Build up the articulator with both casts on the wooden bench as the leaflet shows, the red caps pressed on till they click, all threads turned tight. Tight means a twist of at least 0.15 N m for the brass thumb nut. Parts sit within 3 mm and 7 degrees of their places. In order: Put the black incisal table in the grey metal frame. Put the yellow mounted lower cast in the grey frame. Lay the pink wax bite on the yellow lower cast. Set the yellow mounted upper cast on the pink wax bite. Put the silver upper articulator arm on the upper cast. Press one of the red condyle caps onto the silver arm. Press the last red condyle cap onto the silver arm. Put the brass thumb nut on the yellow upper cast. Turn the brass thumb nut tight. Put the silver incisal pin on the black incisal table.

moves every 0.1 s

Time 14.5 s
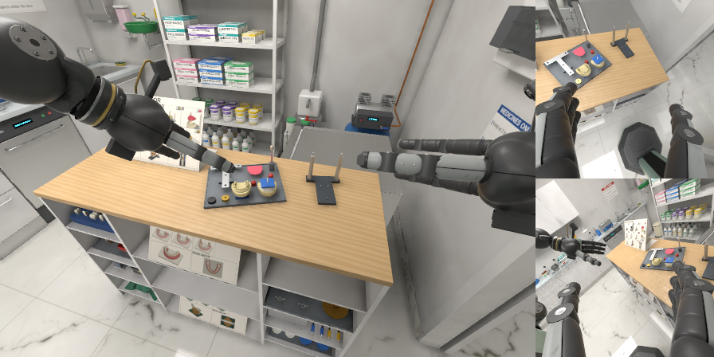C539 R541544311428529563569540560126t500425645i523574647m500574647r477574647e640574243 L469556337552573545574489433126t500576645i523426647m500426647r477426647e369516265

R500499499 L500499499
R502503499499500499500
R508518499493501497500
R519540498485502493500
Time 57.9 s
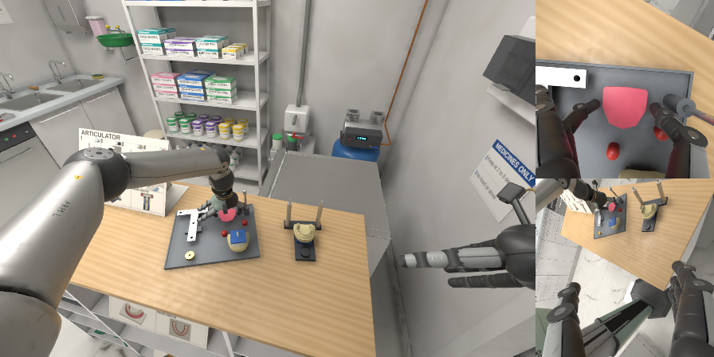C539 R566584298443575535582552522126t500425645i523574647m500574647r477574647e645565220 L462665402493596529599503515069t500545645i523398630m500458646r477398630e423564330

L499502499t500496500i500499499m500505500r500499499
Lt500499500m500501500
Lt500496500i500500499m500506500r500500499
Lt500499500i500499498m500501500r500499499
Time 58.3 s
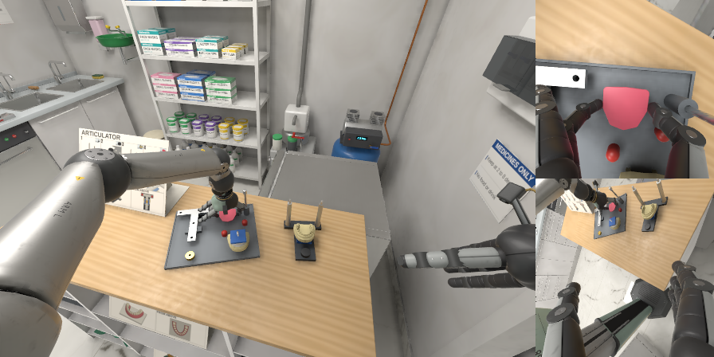C539 R566584298443575535582552522126t500425645i523574647m500574647r477574647e645565220 L462666403493596529599503515062t500542645i523400632m500462646r477400632e424564330

Lt500496500m500504500r500498498
Lt500498500i500497497m500504500
Lt500494499i500498498m500509499r500499499
Lt500491499i500502501m500514498r500503502
Li500504503r500506505
L499496499t500490499i500505503m500515498r500506504
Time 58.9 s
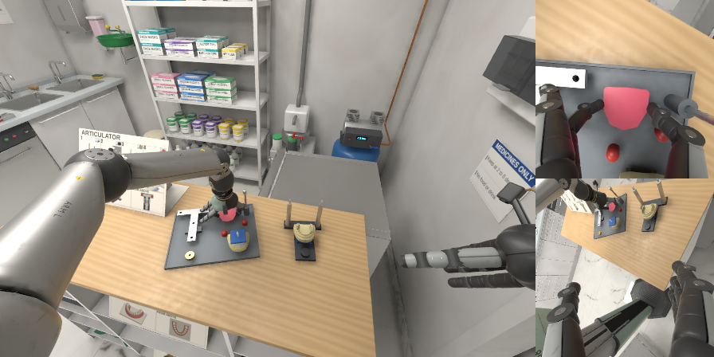C539 R566584298443575535582552522126t500425645i523574647m500574647r477574647e645565220 L462666403493596529599503515060t500541645i523407637m500463646r477406636e424564330

L499493499i500503502r500504503
L499488499r500503502
L499485498i500499499r500505503
L499486498r500503502
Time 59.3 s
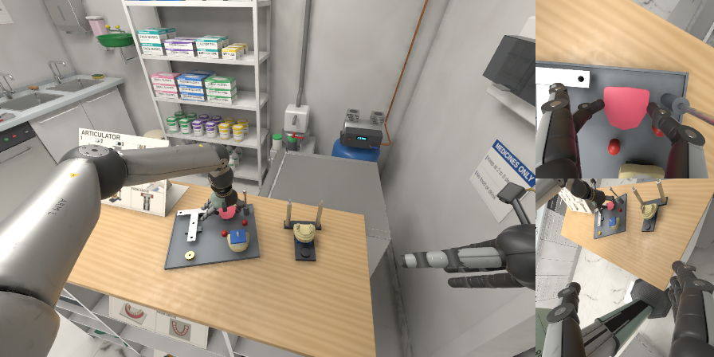C539 R566584298443575535582552522126t500425645i523574647m500574647r477574647e645565220 L461661402493596529599503515059t500541645i523414642m500463647r477411640e422562330

L499490499r500503502
L500495499r500503502
Li500496497r500501501
hold
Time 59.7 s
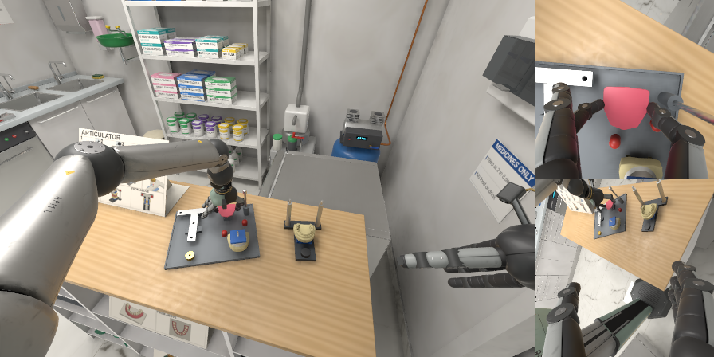C539 R566584298443575535582552522126t500425645i523574647m500574647r477574647e645565220 L462659403493596529599503515059t500541645i523416643m500463647r477414642e422561330

hold
L499494499r500498499
L499487499
L499476499
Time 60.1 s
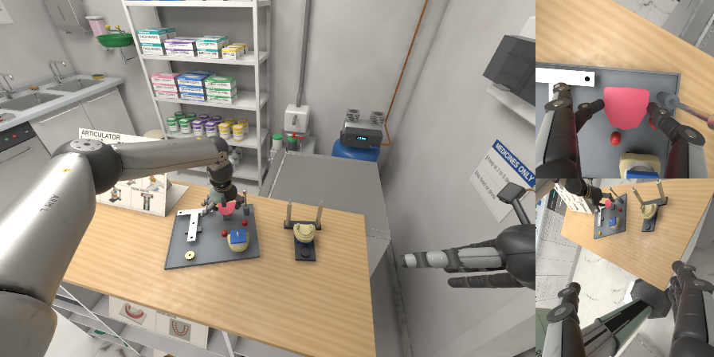C539 R566584298443575535582552522126t500425645i523574647m500574647r477574647e645565220 L461655402493596529599503515059t500541645i523416643m500463647r477412641e421559330

L499465499
L500455499e499474499
L503450498
L516456493499501500500
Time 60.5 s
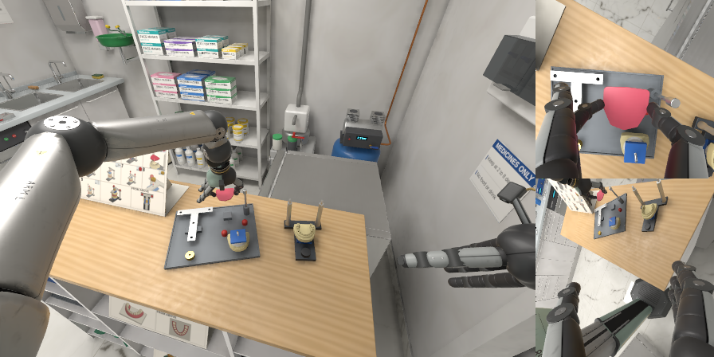C539 R566584298443575535582552522126t500425645i523574647m500574647r477574647e645565220 L463636402493595529599503514059t500541645i523416643m500463647r477412641e419549329

L532468487499503500500
L544484483500504500500
L550495481500504500500
L551501481500504500500e535496506
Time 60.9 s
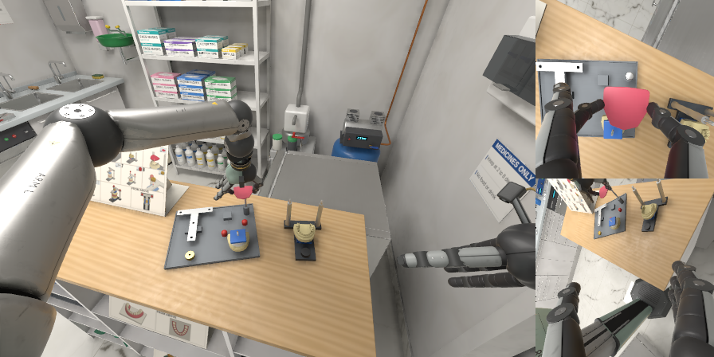C539 R566584298443575535582552522126t500425645i523574647m500574647r477574647e645565220 L482630395495596529600502509059t500541645i523416643m500463647r477412641e427545331

L552501480500504500500e538492504
L551500480500504500500e540495503
L550501480499504500500
L550501480500504499500
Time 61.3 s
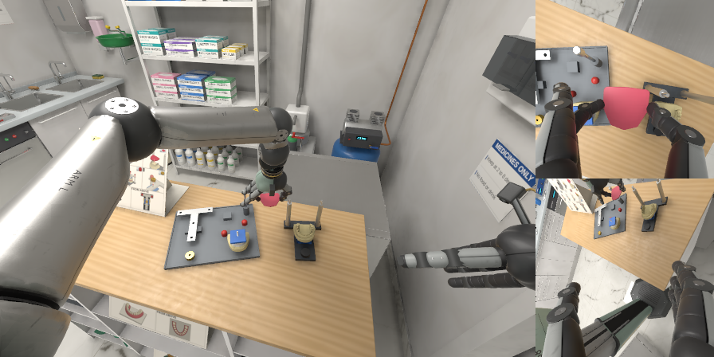C539 R565584298443575535582552522126t500425645i523574647m500574647r477574647e644565220 L505631387497596529600503503059t500541645i523416643m500463647r477412641e444543332

L550501480500504499500
L550501481500504500500
L549504481500504500500e546498492
L539518484500503499500e539505493
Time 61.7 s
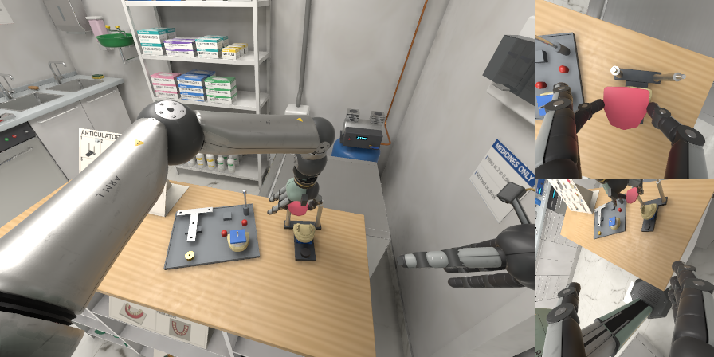C539 R565584298443575535582552522126t500425645i523574647m500574647r477574647e644565220 L527633379498596529600503497059t500541645i523416643m500463647r477412641e461543330

L527531488500502499500
L512539493
L502536498
L498526500
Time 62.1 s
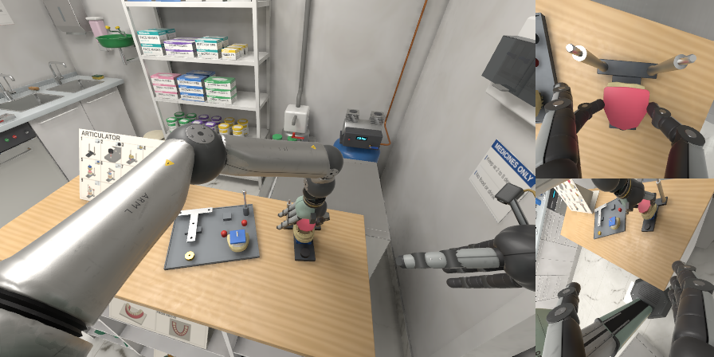C539 R565585298443575535582552522126t500425645i523574647m500574647r477574647e644565220 L532648377499596528600502496059t500541645i523416643m500463647r477412641e470552329

L499515499
L499506498
hold
hold
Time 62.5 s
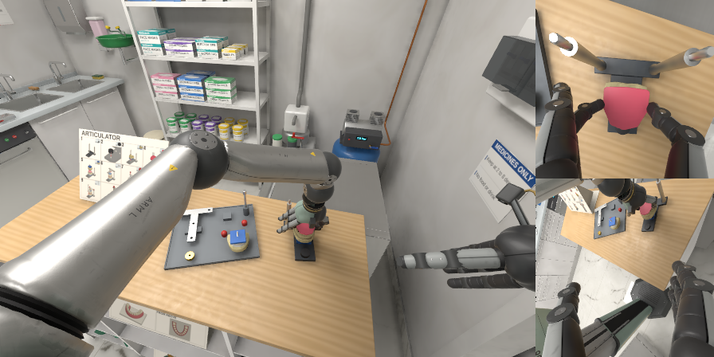C539 R565585298443575535582552522126t500425645i523574647m500574647r477574647e644565220 L532652377499596529600502496059t500541645i523416643m500463647r477412641e470555329

hold
hold
hold
L498499500
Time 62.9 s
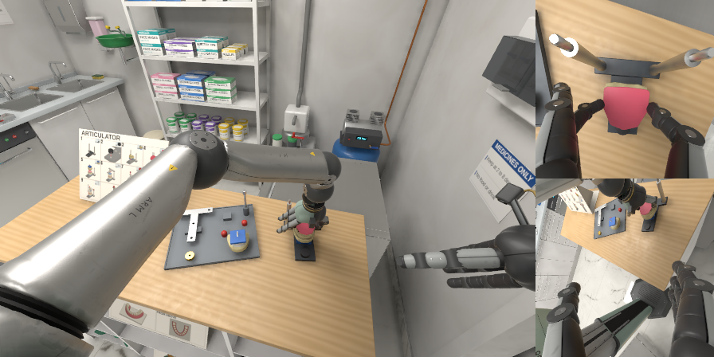C539 R565585298443575535582552522126t500425645i523574647m500574647r477574647e644565220 L532652377499596529600502496059t500541645i523416643m500463647r477412641e470555329

L497499500
L497499499
hold
hold
hold
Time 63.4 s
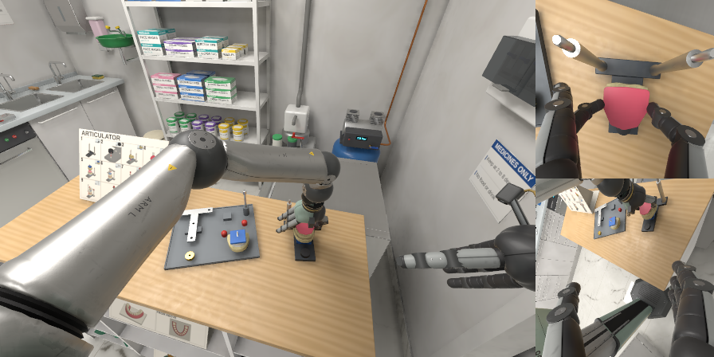C539 R565585298443575535582552522126t500425645i523574647m500574647r477574647e644565220 L532652377499596529600502496059t500541645i523416643m500463647r477412641e470555329

L500499499501501501500
L500499499501502501500
L500501499
L499504499
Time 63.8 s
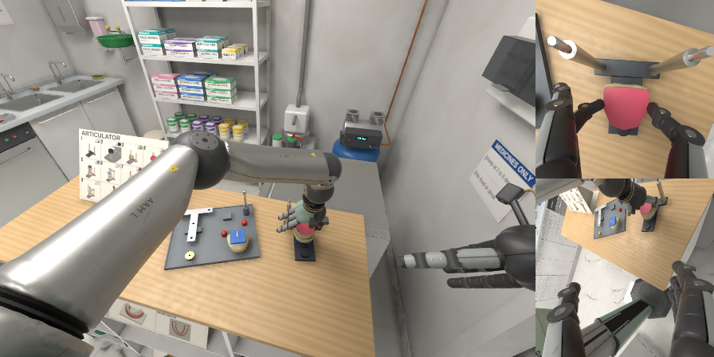C539 R565585298443575535582552522126t500425645i523574647m500574647r477574647e644565220 L532653377499596529600503494059t500541645i523416643m500463647r477412641e471555329

L498505498
L498505499
L498505499
L499504499
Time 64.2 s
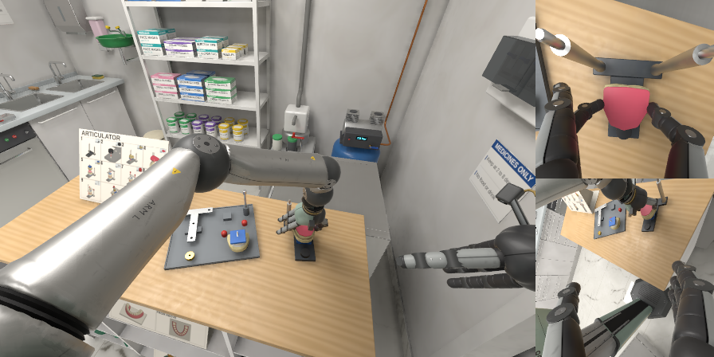C539 R565585298443575535582552522126t500425645i523574647m500574647r477574647e644565220 L532655377499596529600503494059t500541645i523416643m500463647r477412641e471556328

L499499499
hold
hold
hold
hold
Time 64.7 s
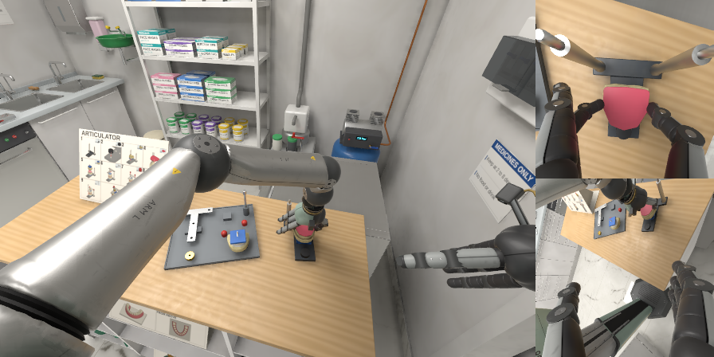C539 R565585298443575535582552522126t500425645i523574647m500574647r477574647e644565220 L532655377499596529600503494059t500541645i523416643m500463647r477412641e471556328

hold
Lt500491499i500495497m500514498
L499499498t500496499i500498499m500507499
L499498498t500501500i500501500m500500501r500499500
Li500502501m500499500
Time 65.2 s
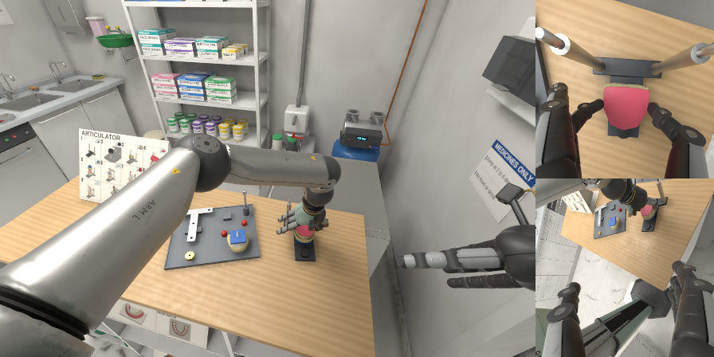C539 R565585298443575535582552522126t500425645i523574647m500574647r477574647e644565220 L532655377499596529600503494062t500542645i523416643m500462647r477413641e471556328

hold
Lt500501500m500499499r500500501
Lt500502500i500497499m500498500r500499500
Lt500506500i500496498m500494500r500496498
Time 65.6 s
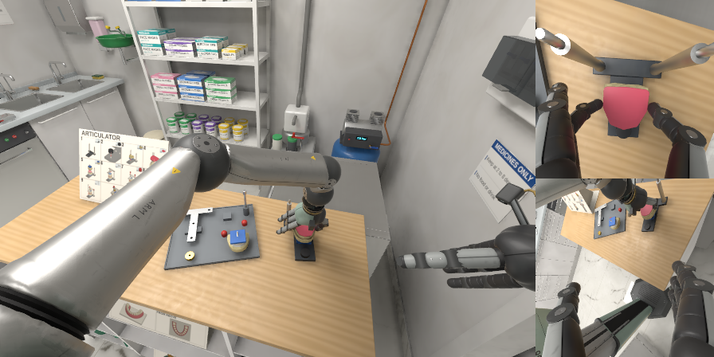C539 R565585298443575535582552522126t500425645i523574647m500574647r477574647e644565220 L532655377499596529600503494065t500543645i523414642m500460647r477412641e471556328

Lt500505500i500490493r500493495
Lt500502500i500493495
Li500489492m500499500
L498498499t500498500i500489491m500502500r500491492
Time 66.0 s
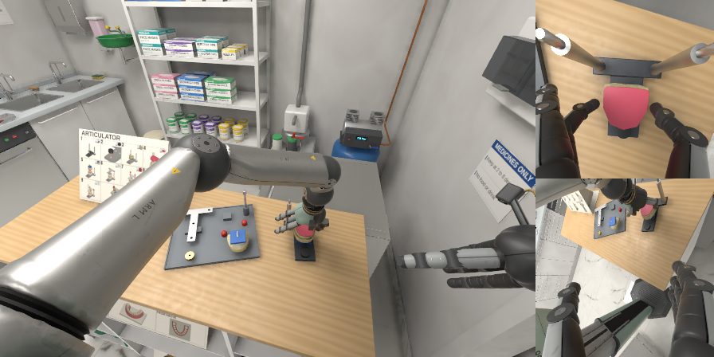C539 R565585298443575535582552522126t500425645i523574647m500574647r477574647e644565220 L532655377499596529600503494073t500546645i523406636m500456647r477406636e471556328

L498493499t500495500m500505500
L499487499r500493494
L499476499t500498500
L498465499t500494500i500503502m500509499r500498498
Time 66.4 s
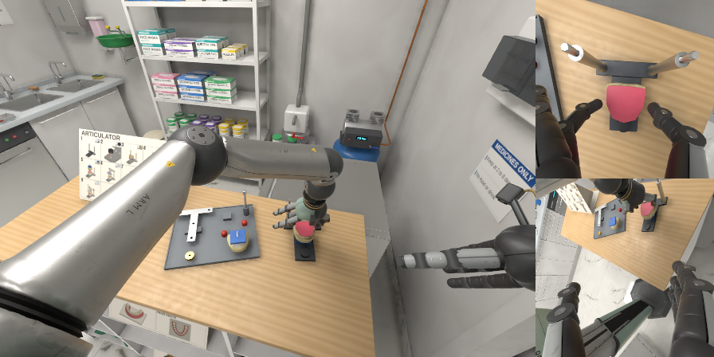C539 R565585298443575535582552522126t500425645i523574647m500574647r477574647e644565220 L532647377499596530600503494064t500543645i523398630m500461647r477399631e470553328

L498454499t500499500i500500499m500501500r500498498
L499447499t500499500i500499499r500498498e498467496
L499444499e501460492
L498443499m500498500r500496496e502455488
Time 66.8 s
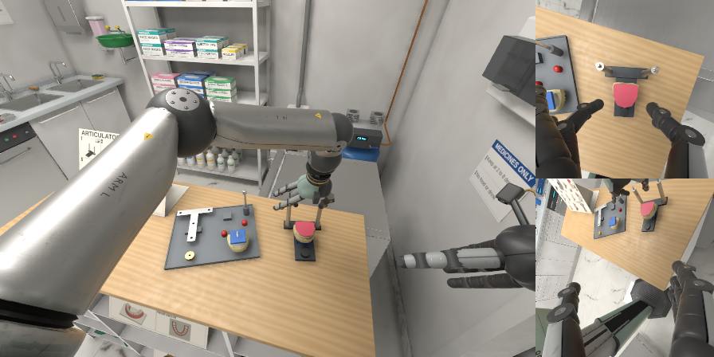C539 R565585298443575535582552522126t500425645i523574647m500574647r477574647e644565220 L532624377499595530600503494061t500541645i523398629m500462647r477400631e468538327

L495444499500500500500e499461489
L489449498502500500500e492463489
L471470496504497500500r500498498e474470494
L453492494506495499500e456482501
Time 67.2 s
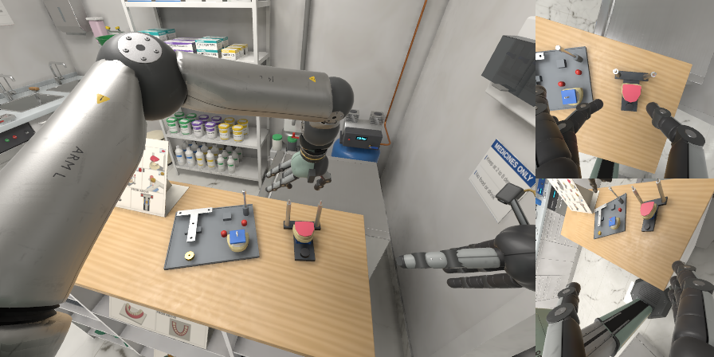C539 R565585298443574535582552522126t500425645i523574647m500574647r477574647e644565220 L524608376499594534600503497062t500541645i523398629m500461647r477400632e461521324

L444507493508495499500
L442512492508495499500
L445513492508495499500
L447514492508494500500
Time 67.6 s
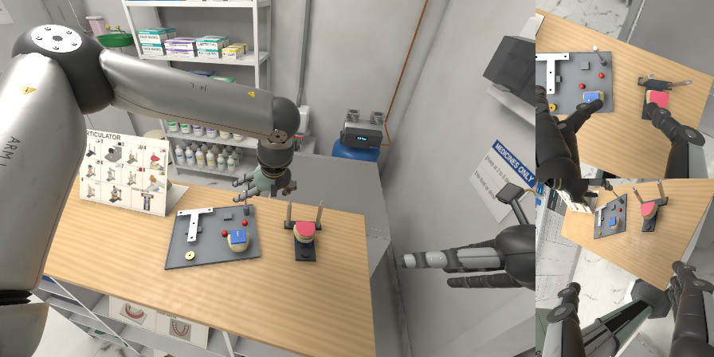C539 R566585298443575535582552522126t500425645i523574647m500574647r477574647e645565220 L500613373497589546600501505062t500541645i523398629m500461647r477401632e439519324

L447514492508494500500
L448515492508495500500
L452523493508495501500
L460534494506496501500
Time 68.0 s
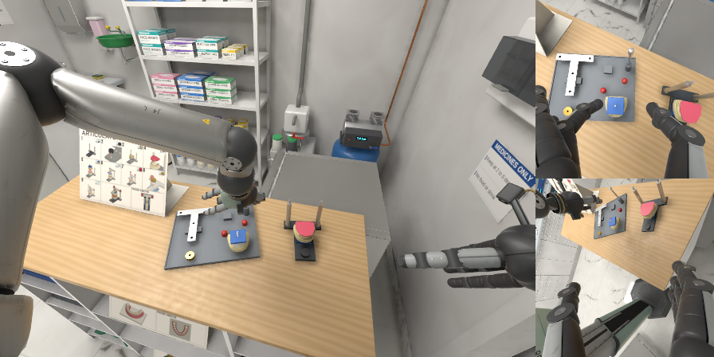C539 R566585298443575535582552522126t500425645i523574647m500574647r477574647e645565220 L479622371493583555599500512062t500541645i523398629m500461647r477401632e423523324

L476545496503498500500
L490551498501499500500
L498547499e503540512
L500538499e501537509
